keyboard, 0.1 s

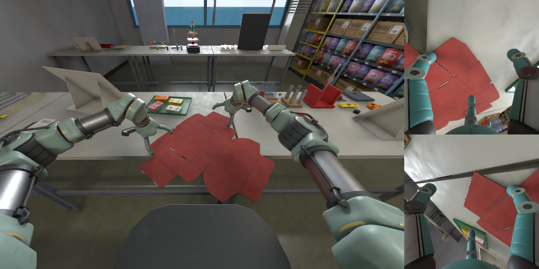R 143 448 677, -14 82 56, -75 29 -60, 139, tips 0 -78 147, 66 41 147, -67 39 147. L -228 466 477, 5 94 34, -79 -17 59, 140, tips 0 78 147, 64 -43 147, -68 -39 146. Base. Head 0 42. Camera 507, 0 68 73, 100 0 0

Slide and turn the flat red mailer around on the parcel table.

R> a1 r1 w3 i1 L> d7 f1 s7 k1 e1 j1 z2
